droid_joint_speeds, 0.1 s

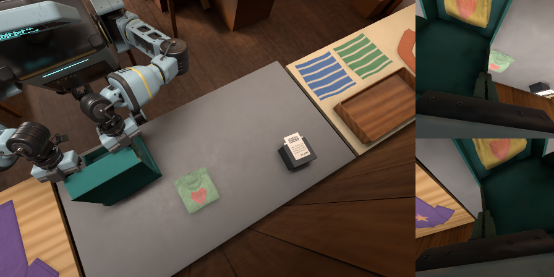R joints 135 28 -89 97 78 -91 78, 591 -117 266, 46 -7 -88, 16 99 0, 3. L joints 130 24 -82 97 72 -97 80, 589 95 268, 48 8 -87, -17 98 -1, 3. Torso joints 371. Base. Camera 866 200 956, -28 19 -94, 49 87 2

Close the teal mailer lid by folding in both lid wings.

[-0.04, -0.09, 0.00, -0.31, -0.05, 0.06, -0.21, 0.96, -0.02, -0.08, 0.00, -0.28, -0.05, 0.07, -0.19, 0.96, 0.000, -0.071, 0.000, -0.01]
